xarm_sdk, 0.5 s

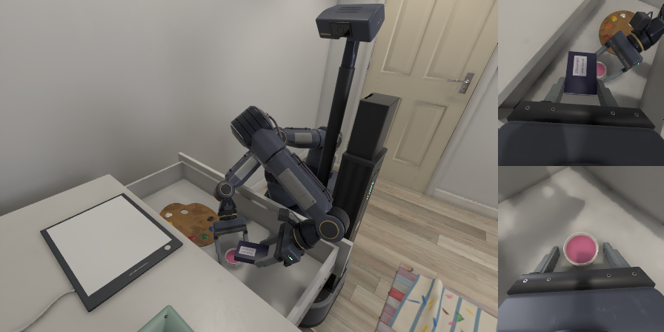R 38 498 18, -61 42 -67, 56 83 1, 85. L -87 513 145, 64 32 -70, 44 -90 0, 59. Camera -344 900 710, 54 -66 -52, -76 -65 3
right.set_servo_cartesian([38.1, 497.5, 17.7, 179.6, -48.0, 146.3])
right.set_gripper_position(659)
left.set_servo_cartesian([-86.8, 513.2, 144.8, -179.8, -45.9, 25.9])
left.set_gripper_position(459)

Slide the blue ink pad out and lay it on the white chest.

right.set_servo_cartesian([52.6, 487.8, 39.9, 179.7, -47.9, 146.2])
right.set_gripper_position(678)
left.set_servo_cartesian([-58.7, 569.3, 192.4, -180.1, -46.2, 48.5])
left.set_gripper_position(394)
